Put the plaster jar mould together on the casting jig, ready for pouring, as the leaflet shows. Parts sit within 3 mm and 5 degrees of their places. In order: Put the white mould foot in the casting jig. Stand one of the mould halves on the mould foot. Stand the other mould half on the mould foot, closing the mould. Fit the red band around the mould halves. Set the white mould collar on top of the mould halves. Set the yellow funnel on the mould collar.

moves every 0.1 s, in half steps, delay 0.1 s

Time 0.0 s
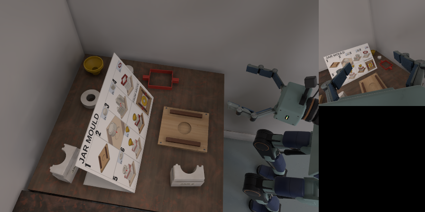C560 R561637351417520552552491585138e684567337

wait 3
Re497500512
hold
hold
Re497500508
hold
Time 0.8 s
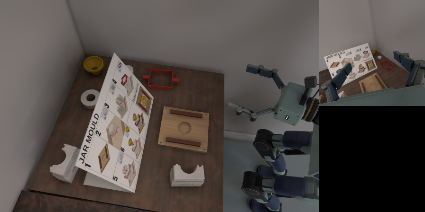C560 R561637351417520552552491585138e683567339

hold
hold
hold
B508503500
B522507500
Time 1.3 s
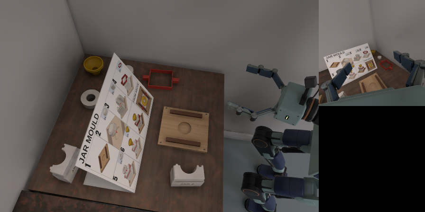C560 R561637351417520552552492585138e682567340

B537512500
B545514500
B544514500
B536512500
B521507500
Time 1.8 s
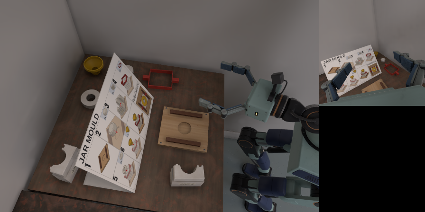C560 R539637354417520552552491585138e664567342

hold
hold
hold
hold
hold
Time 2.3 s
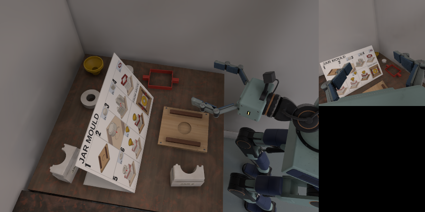C560 R536637354417520552552491585138e658567343

hold
R497508519495500493460
R494516542491498484460
R491522563487496480460
R485528574484496479463
R475532581483494477500
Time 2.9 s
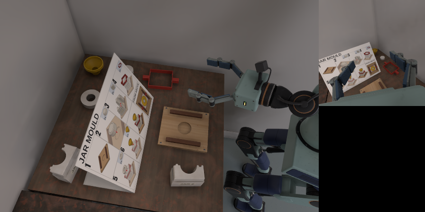C560 R535641365420534549549492587106e663568345

R463536589484494474500
R452536589486492478500
R445538583487490481500
R443542580488490483500
R441548579492488486500
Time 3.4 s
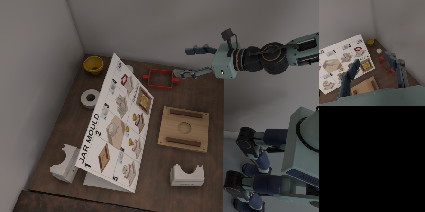C560 R522651388426555537541494591089e645568341

R442554572493488490500
R443560569495488493500
R444564566497488497500e387540517
R447568563497488499500e394546527
R447572558498488501500e401552539
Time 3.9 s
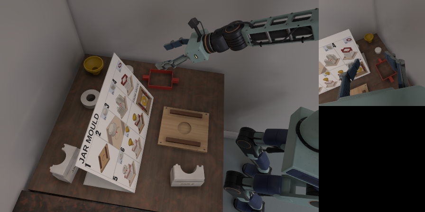C560 R509666406427563526531497595089e620574343

R448576560498490505500
R447578554499490507500
R446580550500490509500
R443582545501492513500
R443582540502492514500
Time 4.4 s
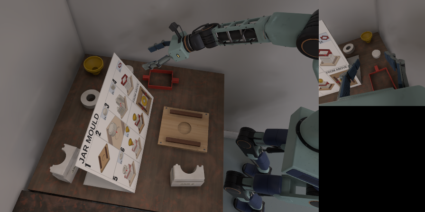C560 R492688422422560516520499598089e591596359

R446574531501494513500
R452562521501496513500
R461550511500498509500
R471542508500500504500
R483522501
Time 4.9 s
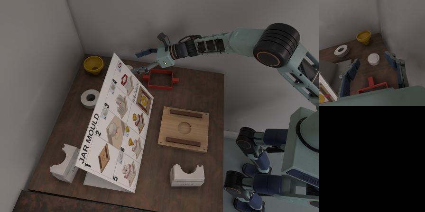C560 R479705429415552512515501599089e580614367

hold
hold
hold
hold
hold
R488514503
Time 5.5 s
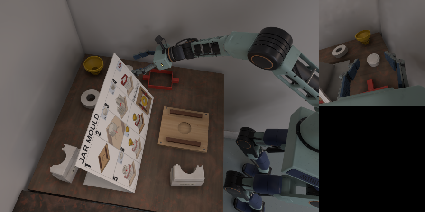C560 R478707429415552513515500599089e580615367

R477528503
R472536506
R474534505
R480528504
R486518502
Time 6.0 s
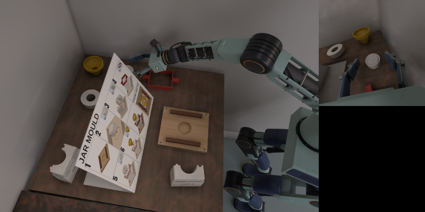C560 R472715430415552512515501599089e576624370

R492508501
hold
hold
hold
R500500500500500500460
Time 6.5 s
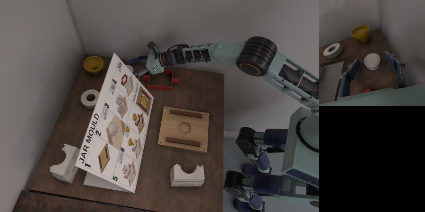C560 R471716430415552513515500599089e575625370

R500500500500500500460
R500500500500500500460
R500500500500500500460
R500500500500500500460
R500500500500500500460
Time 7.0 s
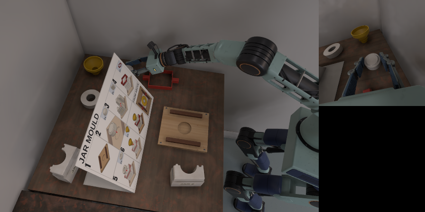C560 R471716430415552513515500599054e575625370

R500500500500500500490
R500500500500500500490
R504492498500500500490
R509476496
R522460490
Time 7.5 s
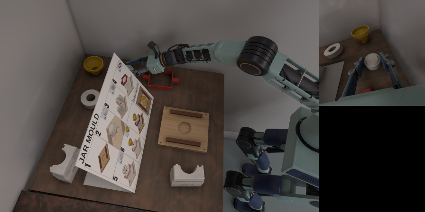C560 R472714430415552513515500599054e576623369

R538456483500502500500
R557458475500506500500
R572462464500510500500
R581468455502512499500
R579476447499514498500
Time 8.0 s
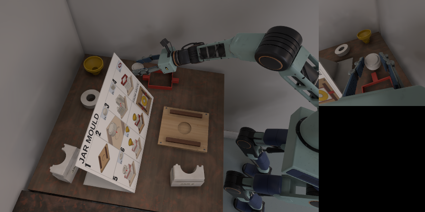C560 R488703422416551519522500597054e583605358

R577482437499514498500
R576488429499516498500
R570494425499518498500
R565498423499518498500
R562500418500518500500
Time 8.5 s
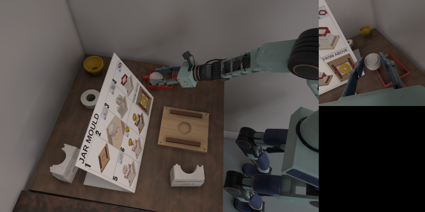C560 R506700405420551530536501593054e590594343

R561502416502518499500
R559504417501518497500
R559506415499518498500e536500388
R553508413500518500500e539510380
R549508413502516499500
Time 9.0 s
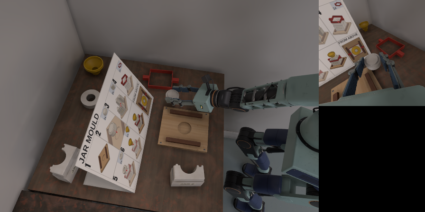C560 R523700382426552543550501586054e599589317

R545512414502516499500e553526383
R539518415500514500500e561550361
R531522423500512500500e562562368
R523522437503508501500e552558400
R514526457502504499500e531546436
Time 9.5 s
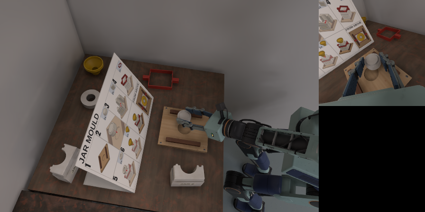C560 R534705358432551553561500579054e617601279

R508526474500502500500e510532467
R504520489e497516488
R501510497e495506498
Re499500503
hold
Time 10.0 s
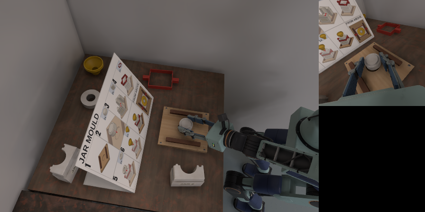C560 R535709354433551553562500578054e618606274

hold
R499502498
R497504497
R497506497
R497508497499500503500
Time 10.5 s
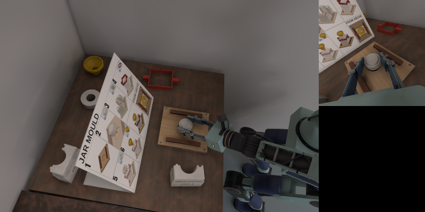C560 R535710354433551553562500578054e618607274

R499510498
R500510500
R500508500
R499506498
R499506498
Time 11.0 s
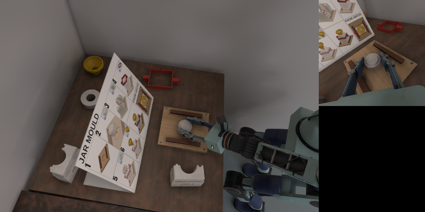C560 R535713354432551553562501578054e616609273

R500506500
hold
hold
R500500500
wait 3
R500500500500500500524
hold
